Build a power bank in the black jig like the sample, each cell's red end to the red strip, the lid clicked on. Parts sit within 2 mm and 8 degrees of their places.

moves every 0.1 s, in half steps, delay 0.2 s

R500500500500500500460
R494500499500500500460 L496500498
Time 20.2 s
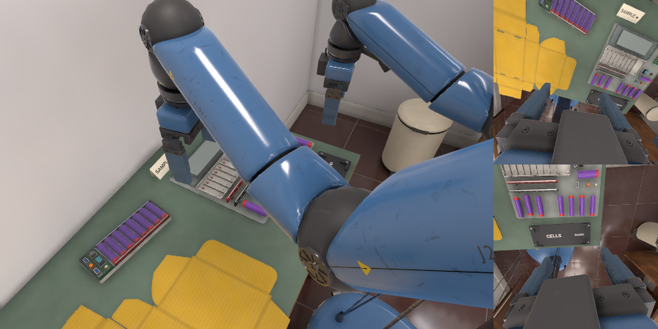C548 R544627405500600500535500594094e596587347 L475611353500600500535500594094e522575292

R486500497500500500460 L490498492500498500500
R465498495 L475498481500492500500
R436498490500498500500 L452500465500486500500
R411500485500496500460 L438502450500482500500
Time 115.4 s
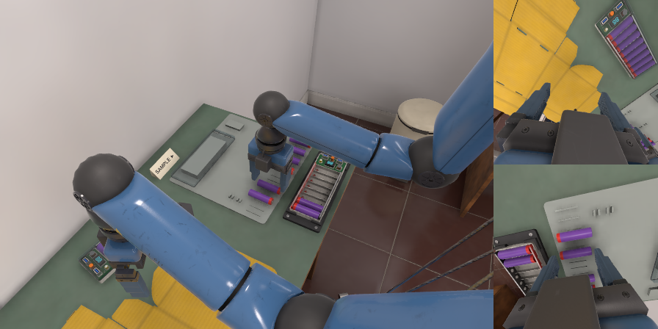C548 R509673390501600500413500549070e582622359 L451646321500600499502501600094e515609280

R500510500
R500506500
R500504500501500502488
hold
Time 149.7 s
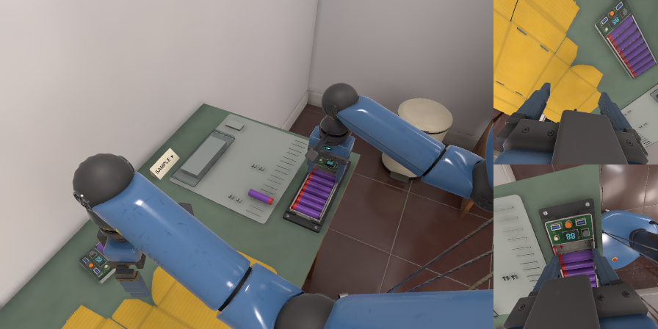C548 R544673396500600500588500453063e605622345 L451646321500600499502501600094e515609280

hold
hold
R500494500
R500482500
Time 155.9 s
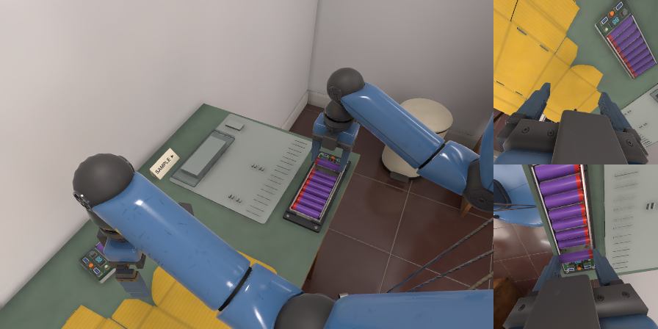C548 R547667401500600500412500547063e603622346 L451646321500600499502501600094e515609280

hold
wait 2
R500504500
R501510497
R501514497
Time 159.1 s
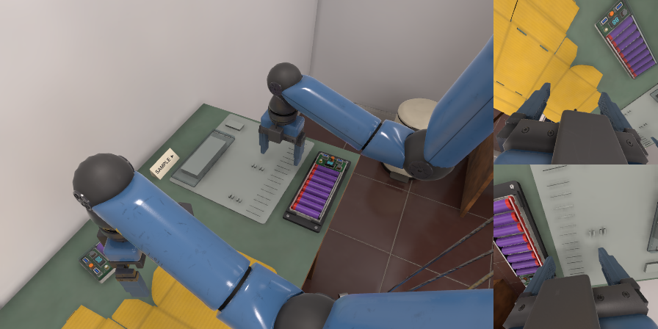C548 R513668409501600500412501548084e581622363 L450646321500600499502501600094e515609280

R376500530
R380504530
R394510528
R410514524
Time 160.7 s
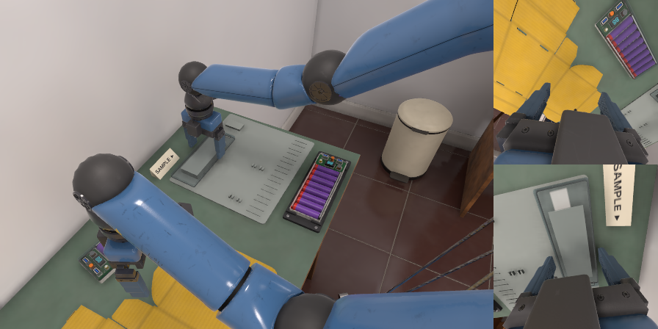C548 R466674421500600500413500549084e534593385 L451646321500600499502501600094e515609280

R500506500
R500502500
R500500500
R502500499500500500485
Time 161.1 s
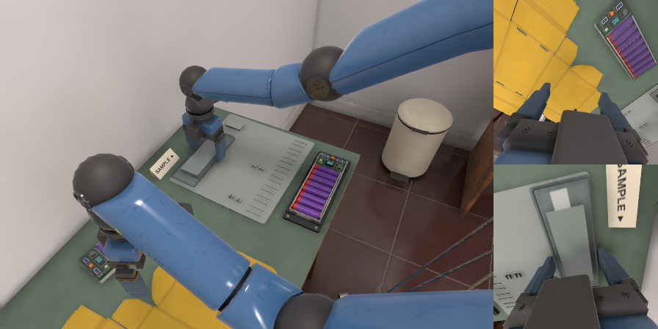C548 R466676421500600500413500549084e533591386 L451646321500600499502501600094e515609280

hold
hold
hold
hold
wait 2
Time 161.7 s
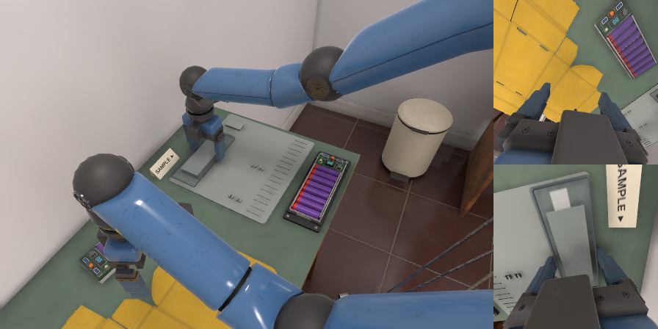C548 R466677421500600500413500549078e533591386 L451646321500600499502501600094e515609280

hold
R500492500
R500482500
R500472500
R502466499
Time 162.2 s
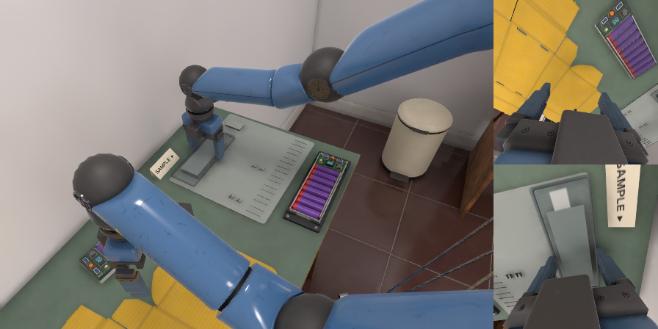C548 R466675421500600500413500549077e533592386 L451646321500600499502501600094e515609280

R509472496
R523484492
R551490483
R575494472
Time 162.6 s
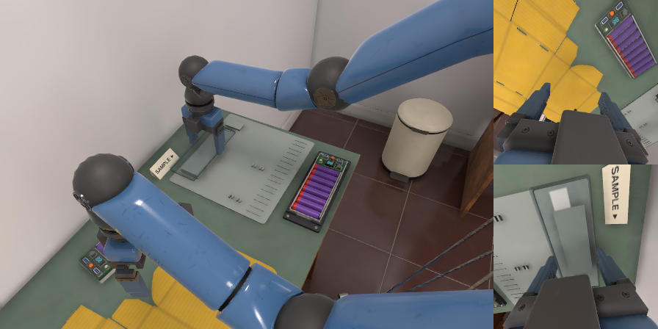C548 R467669420500600500413500549077e536595384 L451646321500600499502501600094e515609280

R598498463
R615498456500498500500
R623500454
R623502454
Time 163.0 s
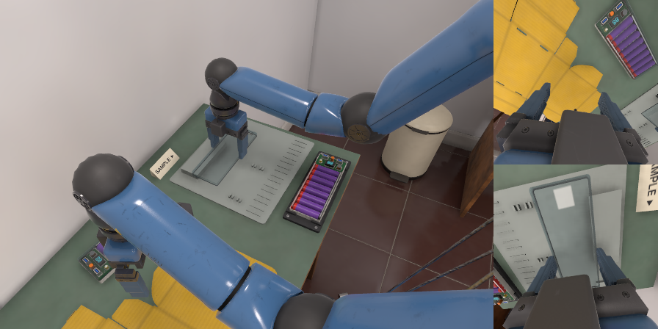C548 R485668414500600501413500549077e553610377 L450646321500600499502501600094e515609280

R623502454
R623502454499498498500
R621504455
R618506457
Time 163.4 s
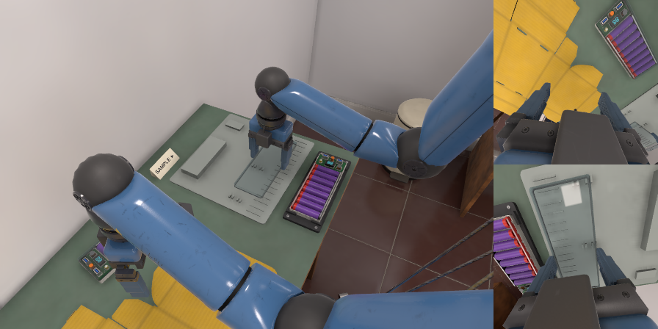C548 R513668404499600501413499548077e577621364 L451646321500600499502501600094e515609280

R604506461
R583508469
R554508480
R527506489
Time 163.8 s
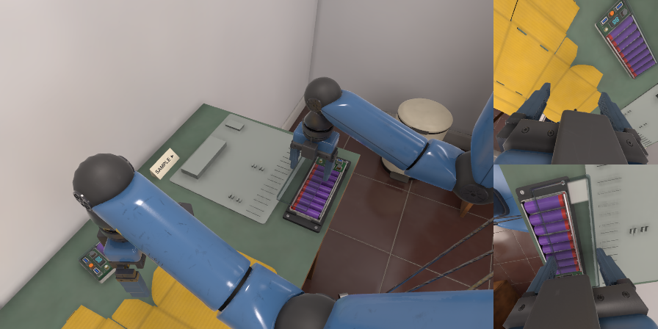C548 R537669395500600500412500548077e599623350 L451646321500600499502501600094e515609280

R509506496
hold
hold
hold
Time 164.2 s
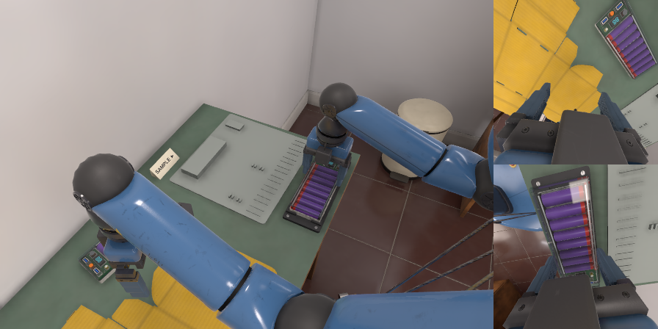C548 R542671393500600500412500548077e606622345 L451646321500600499502501600094e515609280

R498504501497498495500
R496508501494498492500
R497508499496500493500
R500508500498500497500
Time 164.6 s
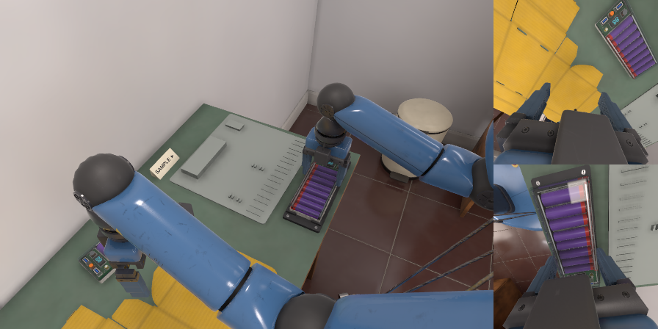C548 R542671393503600499412503547077e605622346 L451646321500600499502501600094e515609280

hold
R504500499
R503500498502500503500
R502502499504500507500
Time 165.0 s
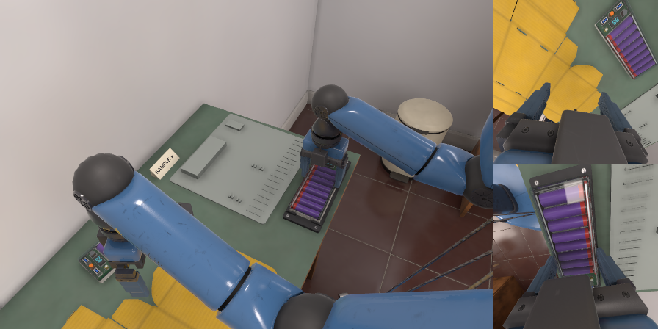C548 R542673393505600497412506547077e603622348 L451646321500600499502501600094e515609280

R501502502504500507500
R501502502503500505500
R500504500
R500504500
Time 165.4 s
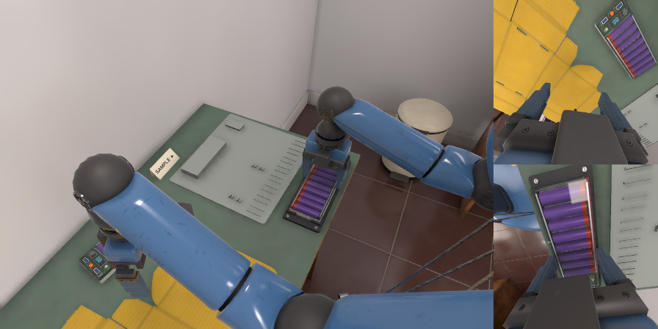C548 R542673393501600500412501547077e605622346 L451646321500600499502501600094e515609280

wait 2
R500504500
R500508500
R500510500
R500514500
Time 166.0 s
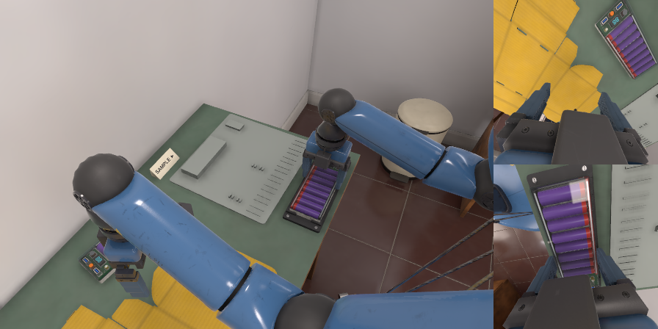C548 R542674393500600500412500547077e606622345 L451646321500600499502501600094e515609280

R500518500
R500520500
R500522500
hold
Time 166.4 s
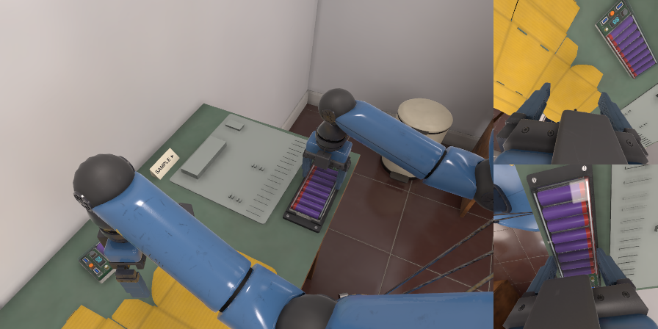C548 R542674393500600500412500547077e606622345 L451646321500600500502500600094e515609280

hold
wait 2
R500510500
R500502500500500500511
R500500500
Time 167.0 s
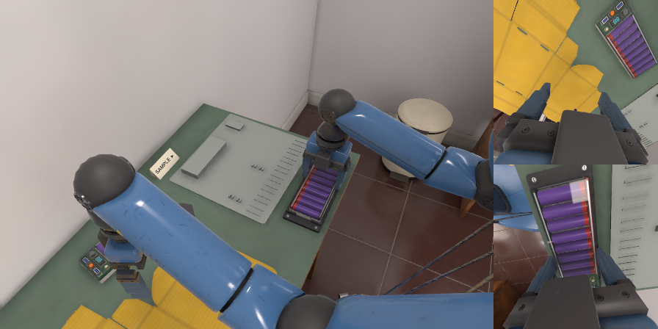C548 R542674393500600500412500547077e606622345 L451646321500600500502500600094e515609279

hold
hold
hold
hold
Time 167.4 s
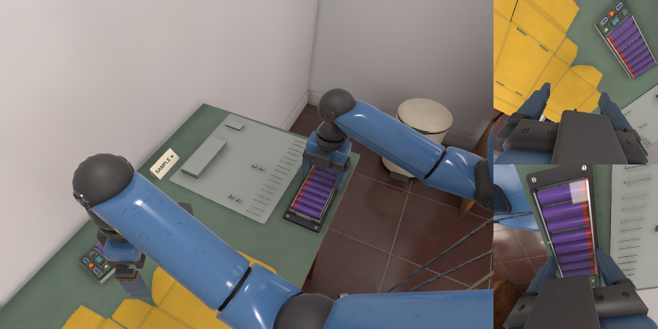C548 R542674393500600500412500547083e606622345 L450646321500600499502501600094e515609280

R500498500500500500506
R500492500
R500482500
R500468500
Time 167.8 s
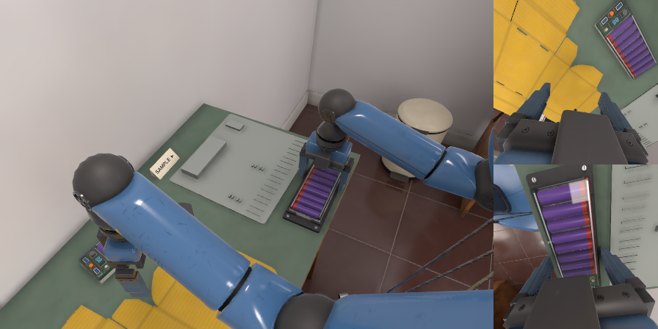C548 R542674393500600500412500547094e606622345 L451646321500600499502501600094e515609280

R502456499
R502450499
R500448500
R500458500
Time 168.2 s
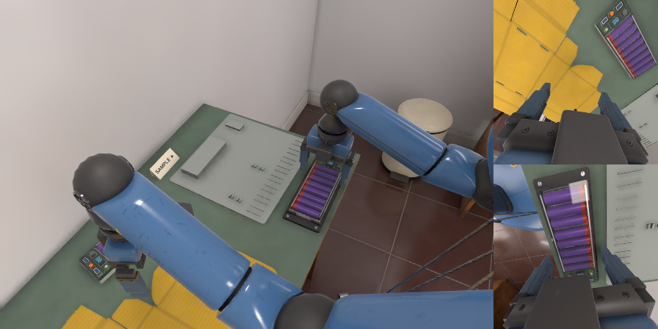C548 R542668393500600500412500547094e606622346 L451646321500600499502501600094e515609280

R500472500
R500486500
hold
hold
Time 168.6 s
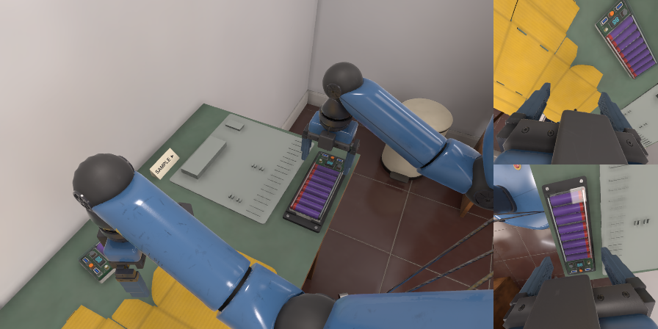C548 R542658393500600500412500547094e604622347 L451646321500600499502501600094e515609280

hold
hold
hold
hold
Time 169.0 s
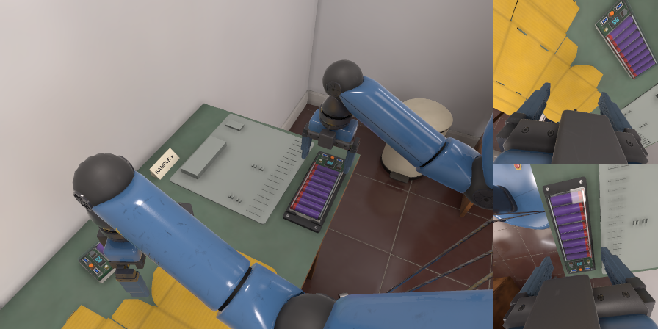C548 R542658393500600500412500547094e604622347 L451646321500600499502501600094e515609280

hold
hold
hold
hold
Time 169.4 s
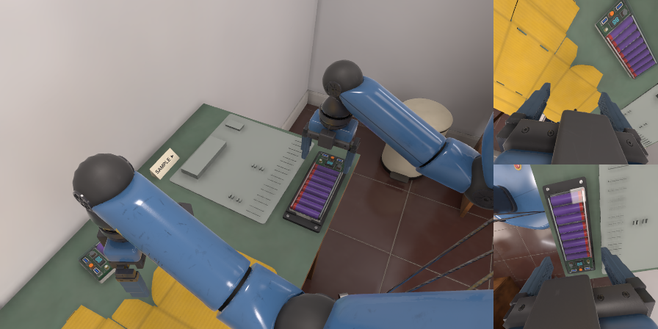C548 R542658393500600500412500547094e604622347 L451646321500600499502501600094e515609280

done
